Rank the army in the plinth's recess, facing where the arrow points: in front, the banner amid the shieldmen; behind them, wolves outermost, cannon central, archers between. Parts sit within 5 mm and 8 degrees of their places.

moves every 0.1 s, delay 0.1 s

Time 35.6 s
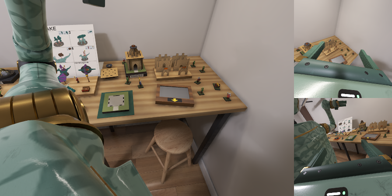C543 R571545243428507569569512571110e589588154 L491510357568530567571493430110e416552340 E555543

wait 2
L501500500
L502501501499500500500
L504503501498501500500
L506504502498501500500e505502503
L507504503497501500500e506501504
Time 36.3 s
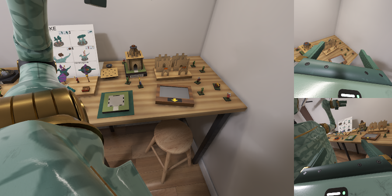C543 R571545243428507569569512571110e589588154 L492511357569531565571492430110e417552340 E555543

L509505503496502501500e505500504
L511507503496502501500e505501504
L512508503496502501500e506501504
L514509503495503501500e506501504
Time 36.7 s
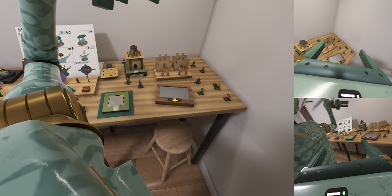C543 R571545243428507569569512571110e589588154 L497513359570535562569489428110e419552342 E555543

L515510504494503501500e509500505
L516511504494502502500e509499506
L518512503494502502500e509499506
L519513502494503502500e508499505
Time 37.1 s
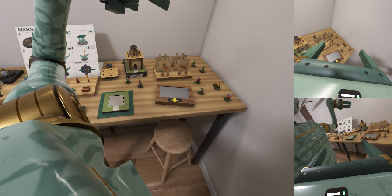C543 R571545243428507569569512571110e589588154 L504518360571542556567484427110e423551344 E555543

L520514503494503503500e510498506
L520516503494502503500e511499506
L520517502495502503500e510499505
L520518502494502504500e510496505
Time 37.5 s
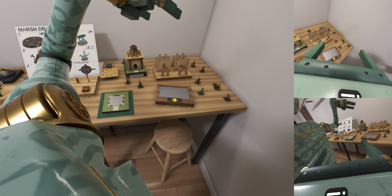C543 R571545243428507569569512571110e589588154 L513525362571550549565480426110e427551347 E555543

L520518502494501505500e511495506
L519519502495501505500e512497506
L518521502495501505500e511497505
L518522502495500506500e509495505
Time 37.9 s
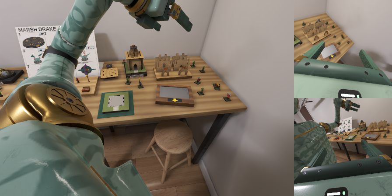C543 R571545243428507569569513571110e589588154 L521533363568559543565479427110e432549349 E555543

L516522503495499506500e508491504
L513522503496499506500e506492503
L511523504496499507500e506492503
L509523505497498507500e507493503
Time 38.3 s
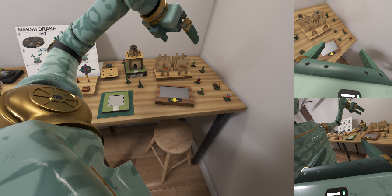C543 R571545243428507569569512571110e589588154 L528543364561568540568480429110e435545351 E555543

L507524505497497506500e506493502
L505523506497497506500e503491501
R499499499 L502522507498497507500e502490501
L500522507498496507500e503493502
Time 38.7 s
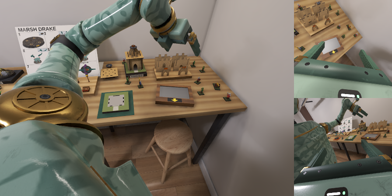C543 R572546243428507569569512571110e589588154 L531554367552576539573484433110e437542352 E555543

L499522508498496506500e501493501
L498521509499496506500e501494501
L495518509499496506500e500492500
L493518508499496506500e499493500
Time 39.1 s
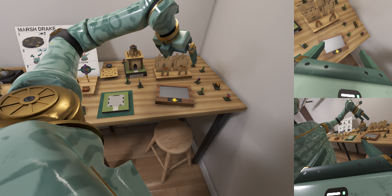C543 R571545243428507569569513571110e589588154 L530563371542581540578490438110e438538352 E555543

L493516508499496505500e500494500
L493516508499496504500e500497500
L493513508500496504500e500496500
L493511507500496504500e499496500
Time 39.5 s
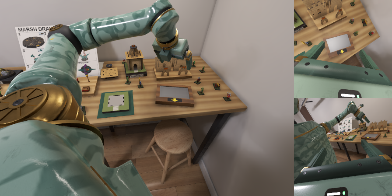C543 R571545243428507569569513571110e589588154 L527570375534585541582495443110e437537352 E555543

L493510506500497503500e500497500
L494509505500498503500e499497500
L495507504500498502500e500497500
L496504503500498501500
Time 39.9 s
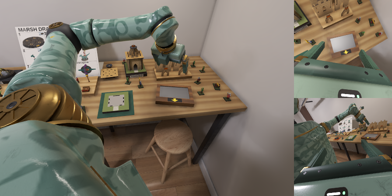C543 R571545243428507569569513571110e589588154 L525575377528586542584499447110e437535352 E555543

L497502502500499501500
L498501501
hold
hold
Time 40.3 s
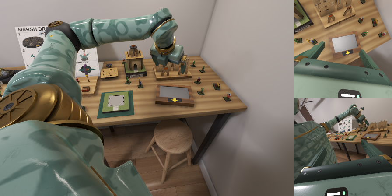C543 R571545243428507569569512571110e589588154 L524576378526587543585500448110e437535352 E555543

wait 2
B500501499
B503508494
B507519484
B511531474
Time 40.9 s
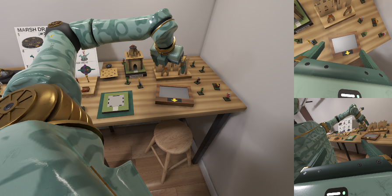C543 R571545243428506569569512571110e588588155 L524575378526586543585500448110e438535355 E555543

L499502503 B515541467
B519549461
B521555455
B522558452
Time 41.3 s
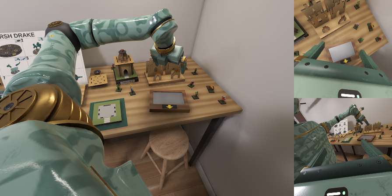C543 R571545243428507569569512571110e587588155 L524575378526586543585500448110e439535356 E555543

B523559451
B522557454
B520552457
B517545462
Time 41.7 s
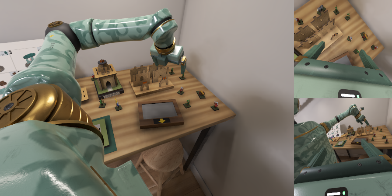C543 R571545243428507569569512571110e587588155 L524576378526587543585500448110e439535355 E555543

B513536471
B509526479
B505514489
hold
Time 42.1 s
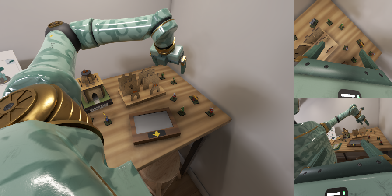C543 R571545243428507569569513571110e589588153 L524576378526587543585500448110e438535352 E555543

hold
hold
hold
hold
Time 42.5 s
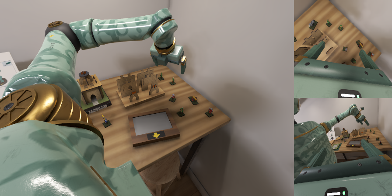C543 R571545243428507569569512571110e589588154 L524576378526586543585500448110e437535352 E555543

L500497500500500500460
L500495499500500500460
L503496498499498500460
L509498498498495501460
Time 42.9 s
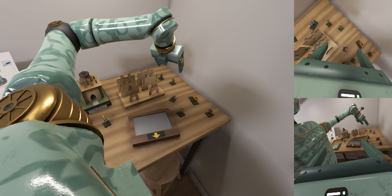C543 R571545243428507569569512571110e589588154 L524575378526587543585500448065e438535352 E555543

L525500494493485503500
L542503489488475505500
L551510487486471505500
L550517486486471503500
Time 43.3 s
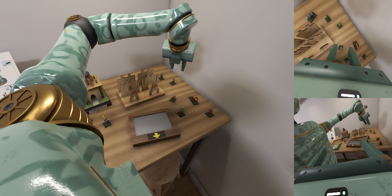C543 R571545243428507569569512571110e589588154 L537576375511593536596500473034e463531356 E555543

L545526487487473501500
L540534489488476500500
L530539492491482499500
L518538496495489499500
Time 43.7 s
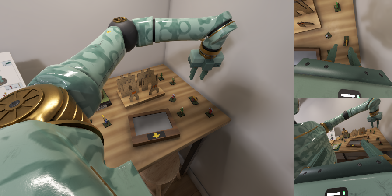C543 R571545243428507569569512571110e589588154 L556588370497598519599501512034e487537352 E555543

L507531499498495499500
L502521500
L500511500500500499500
hold
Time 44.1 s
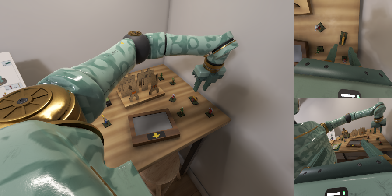C543 R571545243428507569569512571110e589588154 L560600369496599515598501519034e490542351 E555543

hold
hold
hold
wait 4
L499506501500499499500
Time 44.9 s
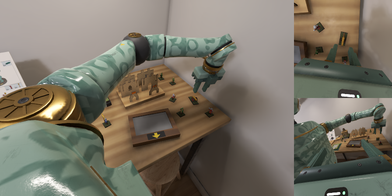C543 R571545243428507569569512571110e589588154 L560600369497599515598500519034e489543351 E555543

L499515502500498499500
L498521503500498500500
L499524504
L499525504
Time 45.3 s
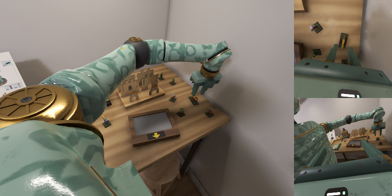C543 R571545243428507569569512571110e589588154 L559609371497599515598500521034e489547351 E555543

L499524503
L499518502
L499512502
L499506501
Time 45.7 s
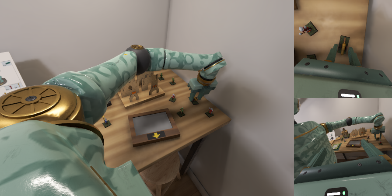C543 R571545243428507569569512571110e589588154 L559617372497599515598500521034e490552350 E555543

L500502500
L500500500
hold
L499500500500500500483
hold
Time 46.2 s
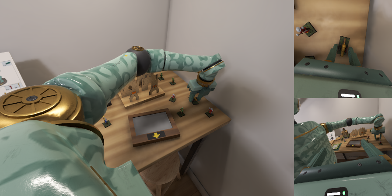C543 R571545243428507569569512571110e589588154 L559618372497599515598500521034e490552350 E555543

hold
hold
hold
L500499500500500500495
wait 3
L499490499500500500508
L499480499
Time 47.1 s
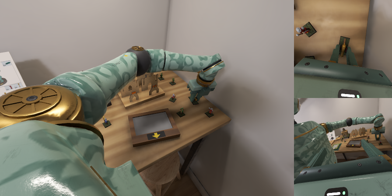C543 R571545243428507569569512571110e589588154 L559618372497599515598500521022e490551350 E555543

L495474497
L488474493
L476474485
L465476477500499500500
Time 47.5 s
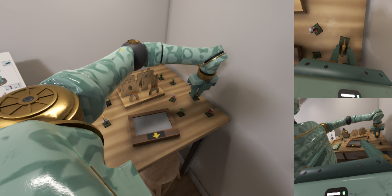C543 R571545243428507569569512571110e589588154 L555607370497599516598500521022e483545353 E555543

L457480472
L453485469
L452491469499499501500
L450495468
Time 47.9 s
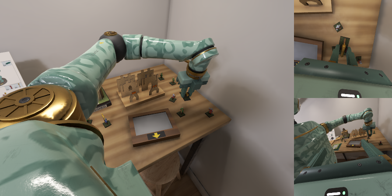C543 R571545243428507569569512571110e589588154 L537599358498599516598499522022e464542356 E555543

L450500468499499501500
L451504468
L452508468499499500500
L455512471499499500500
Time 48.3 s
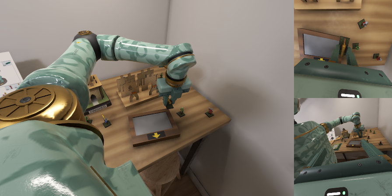C543 R571545243428507569569512571110e589588154 L516600344497599516597499523022e445543354 E555543

L466515478
L480514487
L491511494
L497507498
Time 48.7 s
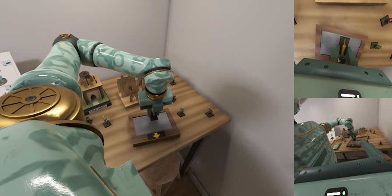C543 R571545243428507569569512571110e589588154 L504605336497599515597499524022e437544352 E555543

L499503499
hold
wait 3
L500504500500500500505
L500507499
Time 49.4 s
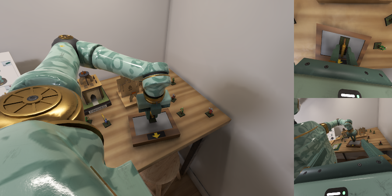C543 R571545243428507569569512571110e589588154 L503607336497599515597499524022e437545352 E555543

L500509499
L500510500
L499509500
L499506500
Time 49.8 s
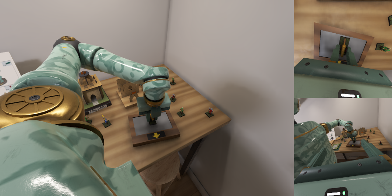C543 R571545243428507569569512571110e589588154 L503611336497599515597499524022e438546352 E555543

L500504500
L500502500
L499500501
L499499502
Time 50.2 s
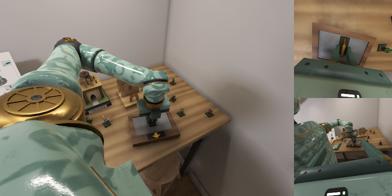C543 R571545243428507569569512571110e589588154 L503613336497599515597499524022e437546352 E555543

L500500502
L500501501
hold
hold
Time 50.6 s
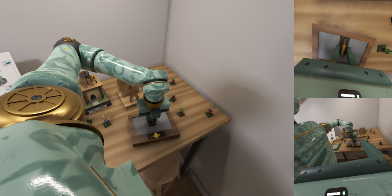C543 R571545243428507569569512571110e589588154 L503613337497599515597499524022e437546352 E555543

hold
L499500500500500500510
L499500500500500500506
hold
L500499500
hold
